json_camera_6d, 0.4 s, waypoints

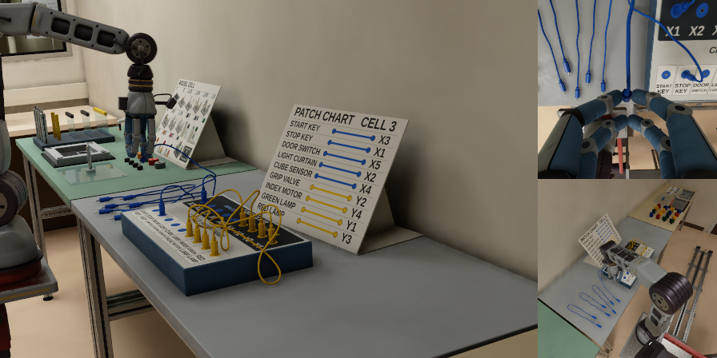R -320 -67 1749, -5 98 16, 44 17 -88, 9, tips 18 -12 146, 18 12 147, -18 7 146, -18 -6 146. Base. Camera 510, -6 -97 -23
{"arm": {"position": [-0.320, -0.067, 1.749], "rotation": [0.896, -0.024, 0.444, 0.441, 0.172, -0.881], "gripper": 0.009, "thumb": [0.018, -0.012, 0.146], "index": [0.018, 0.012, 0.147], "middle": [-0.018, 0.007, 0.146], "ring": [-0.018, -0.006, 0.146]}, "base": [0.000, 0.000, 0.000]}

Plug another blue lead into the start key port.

{"arm": {"position": [-0.300, -0.056, 1.700], "rotation": [0.872, -0.323, 0.368, 0.436, 0.173, -0.883], "gripper": 0.000, "thumb": [0.018, -0.008, 0.145], "index": [0.018, 0.005, 0.144], "middle": [-0.018, 0.002, 0.144], "ring": [-0.018, -0.001, 0.144]}, "base": [0.000, 0.001, 0.000]}
